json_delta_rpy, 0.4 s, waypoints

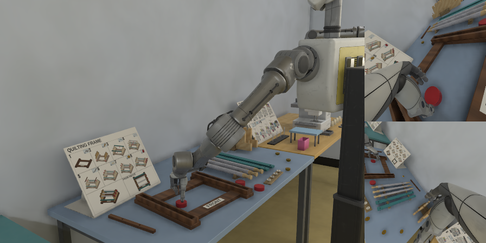R 532 -431 534, 0 0 -100, 77 64 0, 104, tips 9 -10 133, 25 112 135, 6 113 135, -11 113 131. L 474 466 50, 0 0 -100, -92 40 0, 61, tips 12 -12 134, 26 -90 136, 7 -90 135, -11 -43 71. Base. Camera -725 1384 739, 77 -60 -22, -62 -78 -3

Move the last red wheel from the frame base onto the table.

{"right": {"position": {"x": 0.0, "y": 0.1, "z": 0.0}, "thumb": {"thumb_x": 0.0, "thumb_y": 0.1, "thumb_z": 0.0}, "index": {"index_x": 0.1, "index_y": -0.1, "index_z": 0.0}, "middle": {"middle_x": 0.1, "middle_y": -0.1, "middle_z": 0.0}, "ring": {"ring_x": 0.0, "ring_y": -0.2, "ring_z": 0.0}}, "left": {"position": {"x": -0.6, "y": 0.0, "z": -31.5}, "rotation": {"roll": 0.1, "pitch": 0.0, "yaw": 0.0}, "grip": 0.60, "thumb": {"thumb_x": -0.1, "thumb_y": 0.4, "thumb_z": 0.0}, "index": {"index_x": 0.0, "index_y": 0.3, "index_z": 0.0}, "middle": {"middle_x": 0.0, "middle_y": -0.1, "middle_z": 0.0}, "ring": {"ring_x": 0.0, "ring_y": 0.0, "ring_z": 0.1}}}
